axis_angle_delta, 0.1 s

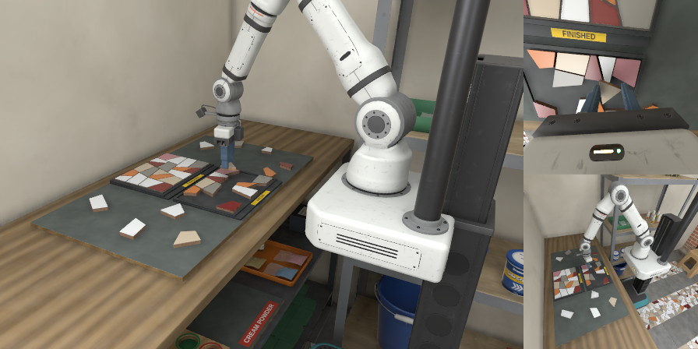R 519 -62 75, 0 -1 -100, 20 -98 1, 38. Base. Camera -115 985 573, 41 -82 -40, -89 -46 4

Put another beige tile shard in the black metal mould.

position: -2.0 5.1 -0.9; rotation: 0.04 0.01 1.00 16.7; gripper: 3.2
base: 0.0 0.0 0.0
